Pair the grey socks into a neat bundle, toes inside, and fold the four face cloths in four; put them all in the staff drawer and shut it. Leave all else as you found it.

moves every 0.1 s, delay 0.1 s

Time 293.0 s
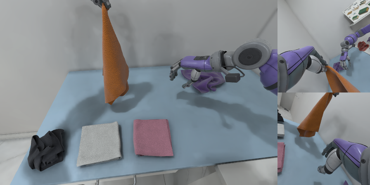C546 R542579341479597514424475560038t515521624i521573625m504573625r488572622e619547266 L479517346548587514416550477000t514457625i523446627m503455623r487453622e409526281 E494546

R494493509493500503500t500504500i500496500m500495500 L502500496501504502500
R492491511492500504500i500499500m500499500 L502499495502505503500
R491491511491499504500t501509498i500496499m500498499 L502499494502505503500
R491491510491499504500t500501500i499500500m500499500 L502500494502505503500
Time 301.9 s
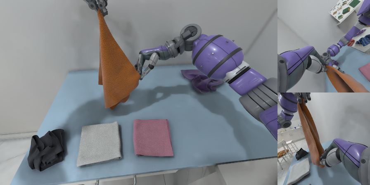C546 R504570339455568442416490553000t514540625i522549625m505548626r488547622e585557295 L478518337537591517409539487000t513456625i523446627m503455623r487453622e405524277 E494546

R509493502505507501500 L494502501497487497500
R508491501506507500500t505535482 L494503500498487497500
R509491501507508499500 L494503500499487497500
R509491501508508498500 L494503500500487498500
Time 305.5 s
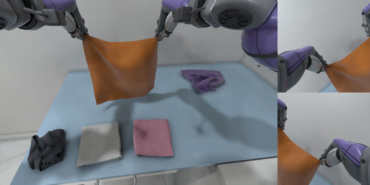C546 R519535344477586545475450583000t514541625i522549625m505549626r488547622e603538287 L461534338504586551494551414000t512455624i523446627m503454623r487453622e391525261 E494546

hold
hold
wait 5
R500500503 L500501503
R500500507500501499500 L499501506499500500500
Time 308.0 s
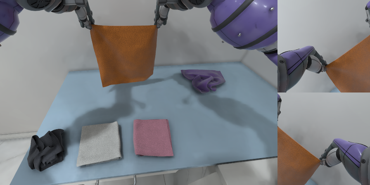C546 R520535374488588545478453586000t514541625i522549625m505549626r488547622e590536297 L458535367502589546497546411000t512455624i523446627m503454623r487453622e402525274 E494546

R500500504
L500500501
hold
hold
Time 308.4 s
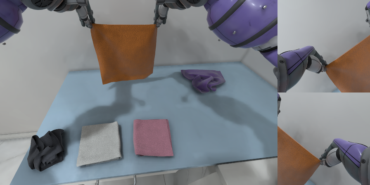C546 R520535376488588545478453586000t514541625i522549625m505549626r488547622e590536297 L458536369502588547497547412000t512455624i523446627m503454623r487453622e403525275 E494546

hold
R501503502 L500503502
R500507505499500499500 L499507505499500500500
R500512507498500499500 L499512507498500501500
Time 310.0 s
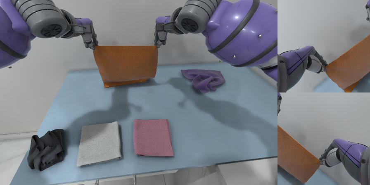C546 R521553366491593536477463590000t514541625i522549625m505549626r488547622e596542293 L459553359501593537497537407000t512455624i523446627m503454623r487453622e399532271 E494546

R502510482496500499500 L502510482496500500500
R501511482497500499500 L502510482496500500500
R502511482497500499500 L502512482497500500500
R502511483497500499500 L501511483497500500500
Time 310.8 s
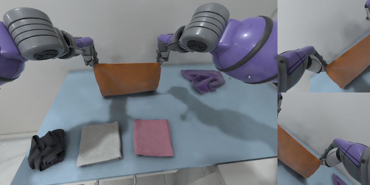C546 R523563350494596527477472593000t514541625i522549625m505549626r488547622e601546288 L460563343500596528498528404000t512455624i523446627m503454623r487453622e395534266 E494546

R501513484497500499500 L502513483497500500500
R501514484496500499500 L501513484497500500500
R502514484496500499500 L501514484496500500500
R502514484497500499500 L502515484496500500500e498501497
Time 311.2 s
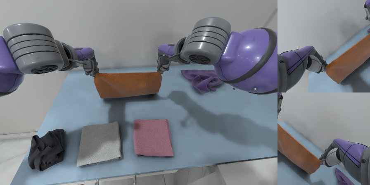C546 R524569343494597523476476594000t514541625i522549625m505549626r488547622e603548286 L461569336500597524498524403000t512455624i523446627m503454623r487453622e393536264 E494546

R502515485497500499500e505501495 L502515485497500500500
R502515486497500499500 L501515486497500500500
R501515487497500499500 L501515486496500500500
R501516487496500499500 L501516487496500500500
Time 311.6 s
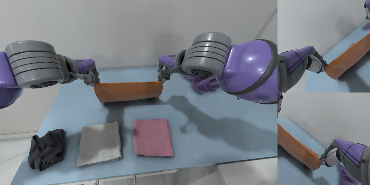C546 R525576336496598519476480595000t514541625i522549625m505549626r488547622e605549284 L462576329500598520498520402000t512455624i523446627m503454623r487453622e392538263 E494546

R502516487 L501517488497500500500
R501515489497500500500 L502516489497500500500
R501514491 L501513491
R501511494498500499500 L501510494498500500500
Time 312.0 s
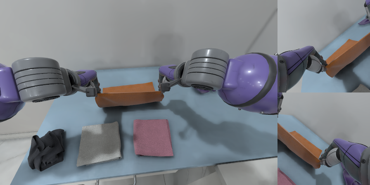C546 R525582331496599515476485596000t514541625i522549625m505549626r488547622e606552282 L463583324500599515498515401000t512455624i523446627m503454623r487453622e392541262 E494546

R500508495 L500508496
L500504498
hold
hold
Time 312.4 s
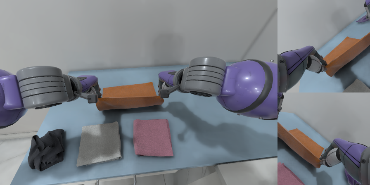C546 R525585329497599514476486596000t514541625i522549625m505549626r488547622e606552281 L463585322500599514498514401000t512455624i523446627m503454623r487453622e392541261 E494546

hold
hold
R500500503499500500500 L499499503
R499500507 L499499506499500501500
R499500511498499500500 L499499509498500501500
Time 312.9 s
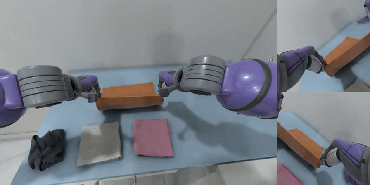C546 R525585330497599513476487596000t514541625i522549625m505549626r488547622e606552282 L462585324500599513498513401000t512455624i523446627m503454623r487453622e392541262 E494546

R499499514497499499500 L499498512497500500500
R498499517496499499500 L498498515497500500500
R497500519496499499500 L497498517496499500500
R497500519497499499500 L498499518496499500500e507494510
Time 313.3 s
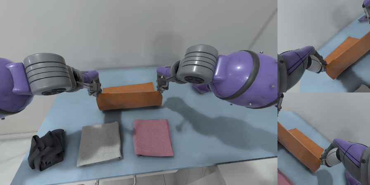C546 R524585337498600507474493596000t514541625i522549625m505549626r488547622e602552285 L462584329500600508498508400000t512455624i523446627m503454623r487453622e394540265 E494546

R497500520497499499500e491495510 L498499518496499500500
R497501519496499499500 L497500517496500500500
R497501520496499499500 L497501518496500500500
R497502520496500499500 L498503518496499500500
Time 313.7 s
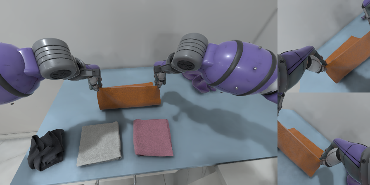C546 R523585346500600501473499596000t514541625i522549625m505549626r488547622e598550290 L460584337500600502499502400000t512455624i523446627m503454623r487453622e397538269 E494546

R498504520496500499500 L498504518496499500500
R498506519496499499500 L498506518496499500500
R498507519496499499500 L498507517496499500500
R497508518496499499500 L498508516496499500500
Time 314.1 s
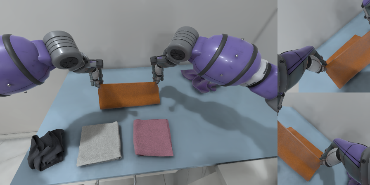C546 R522587354502600495472506596000t514541625i522549625m505549626r488547622e592550294 L460587344500600495500495400000t512455624i523446627m503454623r487453622e401539273 E494546

R497508518496500499500 L497508516496499500500
R498509517497500499500 L498509515496500500500
R498510516497499499500 L498510514496500500500
R498512516497499499500 L498512515497499500500
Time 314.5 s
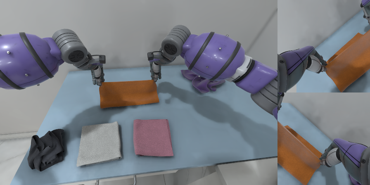C546 R521591361503599489471512595000t514541625i522549625m505549626r488547622e585551297 L458591351500599488501488401000t512455624i523446627m503454623r487453622e406540277 E494546

R498513515497500499500 L498513514497499500500e511500509
R498514515497500499500 L498514513497499501500e511501508
R498514514498499499500 L498513513498500500500
R498514513498499499500 L499514513498500500500
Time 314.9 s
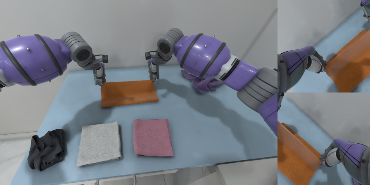C546 R520597367505599484470517594000t514541625i522549625m505549626r488547622e578552300 L458597357500599484502484401000t512455624i523446627m503454623r487453622e411542281 E494546

R498514513498500499500 L498514512498499500500
R498515513498500499500 L498515511498499500500
R498515512 L498515511498500500500
R498514510499500500500 L499513510
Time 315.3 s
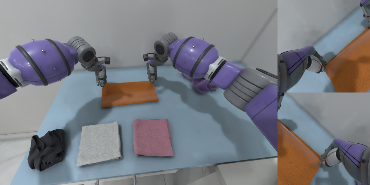C546 R519604373506598481470520593000t514541625i522549625m505549626r488547622e571553301 L457603362500598480503480402000t512455624i523446627m503454623r487453622e416545284 E494546

R499512509 L499512508499499500500
R499508507500499500500 L499509506
R499505505 L500506504
R500503503
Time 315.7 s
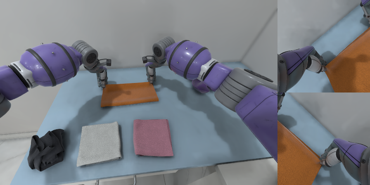C546 R518608376506598480469521593000t514541625i522549625m505549626r488547622e567554302 L457607364501598479503479402000t512454624i523447627m503454623r487453622e419546285 E494546

hold
hold
hold
R500500502 L500502499
R499501504 L500504498
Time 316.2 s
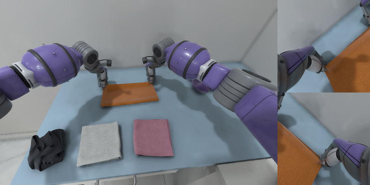C546 R518608376506598480470521593000t514541625i522549625m505549626r488547622e566554302 L457607364500598479503479402000t512454624i523447627m503454623r487453622e419547285 E494546

R499500504 L499503498
hold
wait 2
R500501500t505531485i497484492m500491494r500502500 Lt506473487i496521491m502504498r500499500
Rt503515493i498497498m500501497r499508501 Lt504489494i498506497m501496500r500492501
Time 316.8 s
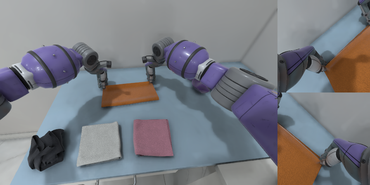C546 R518608377506598480469521593000t514541625i522549625m505549626r488547622e565554303 L456608364500598479503479402000t512455624i523446627m503454623r487453622e419547285 E494546

Rt502495499i499510500m500514501r500514500 Lt503510500i498494499m500489502r500488501
Rt502488500i499513500m501514500 Lt503514501i499490499m500485502r500485500
Rt503485501i500514500m500513500 Lt502518501i498489499m500487502
Ri500509500m500506499r500506500 Lt502515500i498493498m500488501r500494499
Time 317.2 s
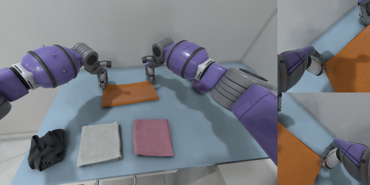C546 R518608377506598480469521593011t515535624i521560625m504562626r488560622e565554303 L456608364500598479503479402009t515464624i522438626m504442625r487439622e419547285 E494546

Rt500497500i500502500m500501500 Lt500506500i499497499m500495500
Rm500499500 Lt499500500i500501499
Li500502500
Lt500498500i500503500
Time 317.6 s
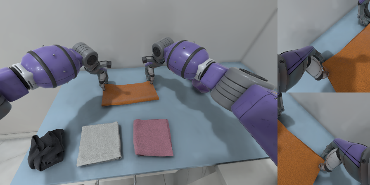C546 R518608377506598480469521593021t515529624i521565626m504564625r487565622e565554303 L456608364500598479503479402022t515471624i521434625m504435625r487435621e419547285 E494546

hold
Li500503500
Lm500500501
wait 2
R500495501 L500496501501500500500i500501500
R500490503501500500500 L500491502502501500500
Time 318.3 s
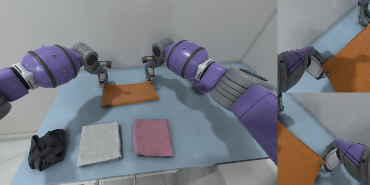C546 R518608377506598480469521593021t515529624i521564626m504564625r487565622e565554303 L456608364500598480503480402020t515471624i521436625m504436626r487435621e419547285 E494546

R500484504502500500500 L500484503502501500500
R501481504503499500500e506490501 L499481503503502500500
R502478502504494501500e512490500 L499479501504508499500
R502479498504489502500e515493499 L500480499504513499500
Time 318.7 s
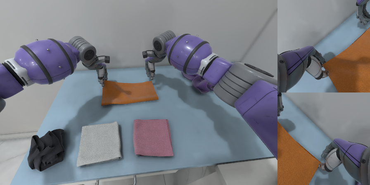C546 R518600379506599485466516593021t515529624i521564626m504564625r487565622e568550303 L456600365500599484497484401020t515471624i521436625m504436626r487435621e416544284 E494546

R503479496504488503500 L499479497504515499500m500499500
R505479495504487503500 L499479496504516498500e486491492
R506482492503487503500 L498482493504516498500
R506483490503488502500 L498484491504515499500
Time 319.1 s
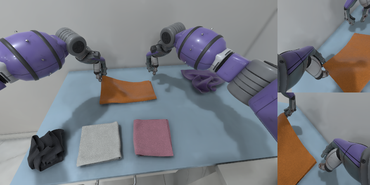C546 R520591377504600492448509585021t515529624i521564626m504564625r487565622e575548301 L456591363499600491474491404020t515471624i521436625m504436625r487435621e410541281 E494546

R508485487503488502500 L498485489504516499500
R509487485503487503500 L498486488504516498500
R509490484503488503500 L497490486504514498500i500500501
R508493484503491502500 L498492487503512499500
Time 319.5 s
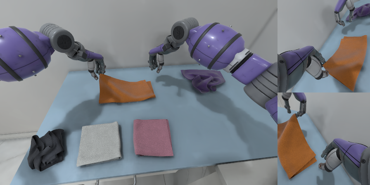C546 R524585371502600498433503575020t515529624i521564626m504564625r487565622e585548298 L455585358499600498453498412021t515471624i521436626m504436625r487435621e404540275 E494546

R507496486502493501500 L498496489502509499500
R505498490501495501500 L499497492501506499500i500501499
R502499495 L499499495m501499500
L500500498500501500500
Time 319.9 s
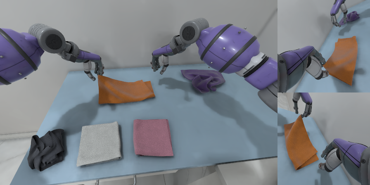C546 R526584367500600501428500569020t515529624i521564626m504564625r487565622e590549295 L454584355500600500445500417021t515471624i521436626m504436625r487435621e401541273 E494546

R501500500
Li500501499m500499500
hold
R498501501t500496500i500504500m500505500r500505500 Lt500496500i500505500m499504500r500504500
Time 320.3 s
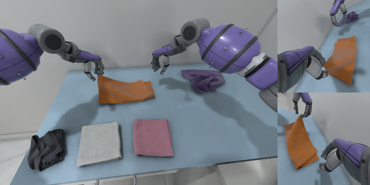C546 R526584367500600500428500569020t515529624i521564626m504564625r487565622e590549295 L455584355500600500444500417021t515471624i521436625m505435625r487435621e401541272 E494546

R495502503500501500500t500493500i500507500m500507500r500507500 L500500501500499500500t500495500i500504500
R491503505500503500500 L500500501500497500500i500504500m500504500r500504500
R487505507500506500500 L501500501500496500500t500496500i500505500m500505500r500505500
R484508508500508500500 L501501502500495500500t500496500
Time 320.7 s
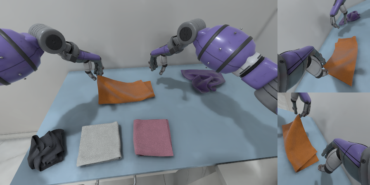C546 R522585369500600500431500573034t515523624i521571626m504571625r487572622e587550296 L455584355500600500447500415011t515466624i521440625m504440625r487440621e401541273 E494546

R481511510500509500500 L502502502500495500500t500496500i500505500m500505500r500505500
R480514510500510500500 L502502502500494500500t500496500i500506500m500505500r500505500
R481515509500510500500 L501502502500494500500t500496500i500506500m500505500r500505500
R483515508500510500500 L501503502500494500500t500496500i499507499m500505500r500505500e501497501
